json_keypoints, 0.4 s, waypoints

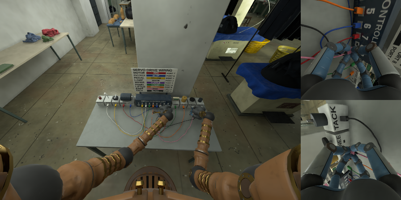R 717 -455 80, 70 -2 -71, -45 76 -46, 12, tips 0 -14 174, 17 -5 176, -5 17 176, -12 0 173. L 730 -147 77, 70 -2 -71, 50 72 47, 12, tips 0 15 174, 19 4 175, -4 -17 175, -11 0 172. Base. Head 0 50. Camera 113 -3 973, 64 0 -77, 0 -100 0
{"right": {"points": [632.7, -453.3, 166.0, 723.9, -467.2, 87.7, 709.5, -443.0, 73.0], "thumb": [0.0, -14.1, 174.3], "index": [16.6, -4.8, 176.0], "middle": [-4.7, 17.2, 175.9], "ring": [-11.9, -0.2, 172.8]}, "left": {"points": [646.1, -144.6, 162.4, 738.4, -135.8, 84.6, 722.5, -158.8, 69.6], "thumb": [0.0, 14.6, 173.9], "index": [18.6, 4.2, 175.5], "middle": [-4.0, -16.9, 175.3], "ring": [-11.1, 0.0, 172.4]}, "base": [0.0, 0.0, 0.000], "head": [-0.001, 0.872]}

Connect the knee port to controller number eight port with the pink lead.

{"right": {"points": [635.5, -454.7, 160.0, 724.9, -460.2, 79.5, 715.2, -445.3, 70.3], "thumb": [0.0, -13.9, 174.2], "index": [8.4, -0.2, 171.9], "middle": [0.3, 8.1, 171.3], "ring": [-11.3, -0.3, 172.5]}, "left": {"points": [647.3, -155.1, 158.4, 736.6, -156.1, 77.7, 725.8, -170.2, 68.4], "thumb": [0.0, 14.0, 173.7], "index": [11.0, -0.1, 171.7], "middle": [0.0, -9.0, 171.2], "ring": [-9.3, 0.0, 171.3]}, "base": [0.8, -0.1, 0.000], "head": [0.007, 0.876]}
